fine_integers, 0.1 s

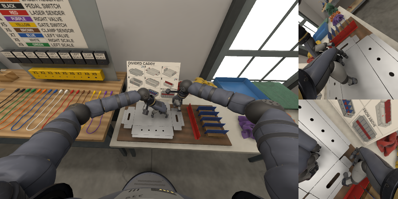R 568 -177 812, -46 -8 -89, 87 15 -46, 34, tips 15 13 109, 15 80 111, 6 43 74, -10 40 66, -22 39 60. L 502 -57 817, 1 -1 -100, 1 100 -1, 54, tips 15 2 124, 15 -91 125, 6 -44 75, -10 -40 66, -21 -39 60. Base. Camera 124 4 1394, 68 2 -73, 3 -100 0
56797,-17675,81208,-17973,-21287,5255,3354,1519,1313,10948,1523,7989,11054,594,4346,7418,-1003,4022,6581,-2153,3890,5969,50203,-5714,81711,117,31306,-186,5441,1529,234,12391,1534,-9055,12538,598,-4359,7480,-993,-4012,6583,-2089,-3881,5952,0,0,0

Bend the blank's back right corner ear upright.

56947,-17887,80060,-17928,-21229,5329,3355,1511,1308,10944,1554,7987,11024,596,4347,7429,-1008,4035,6622,-2155,3891,6010,50201,-5375,79607,114,31400,90,5316,1482,-79,12423,1439,-9477,12533,598,-4434,7426,-998,-4044,6589,-2056,-3882,5968,4,0,-3
